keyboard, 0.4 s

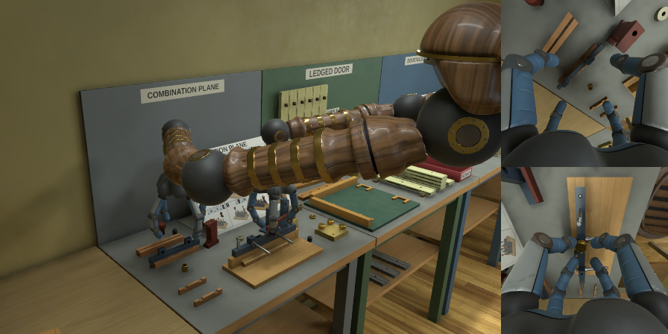R 73 616 1234, 0 100 0, -4 0 -100, 45, tips 0 -34 179, 31 -2 179, 0 30 179, -30 0 179. L -203 613 1207, 0 100 0, 73 0 69, 129, tips 0 75 179, 74 0 179, 0 -74 179, -74 0 179. Base. Camera 728, 0 33 94, 100 -1 0

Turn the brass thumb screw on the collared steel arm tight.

R> d24 w19 x3 thumb 0 1 0 index 1 0 0
